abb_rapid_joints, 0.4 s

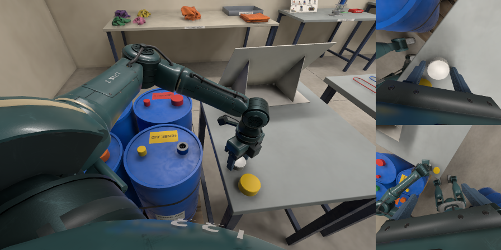R joints 151 -11 -131 49 -15 103 -135, 414 46 477, 0 0 -100, 0 -100 0, 110. L joints 86 34 -106 100 84 -73 141, 447 132 18, 0 0 -100, 96 -27 0, 61. Torso joints 415. Base. Head 40 44. Camera 93 53 496, 55 46 -69, 64 -77 0
T_ROB_R: MoveAbsJ [151.1,-11.3,-130.8,48.6,-15.0,103.5,-135.1], vmax, fine, tool0;
T_ROB_R: g_MoveTo 110.0;
T_ROB_L: MoveAbsJ [86.0,34.3,-105.6,99.7,83.7,-73.0,141.1], vmax, fine, tool0;
T_ROB_L: g_MoveTo 61.5;
Set_torso [414.6];
Set_base [0.0,0.0,0.0];
Set_head [40.0,44.0];

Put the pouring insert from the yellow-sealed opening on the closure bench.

T_ROB_R: MoveAbsJ [151.2,-11.3,-130.8,48.8,-15.0,103.4,-135.1], vmax, fine, tool0;
T_ROB_L: MoveAbsJ [87.2,34.6,-104.7,100.5,84.8,-74.5,141.1], vmax, fine, tool0;
Set_base [0.0,-0.1,0.0];
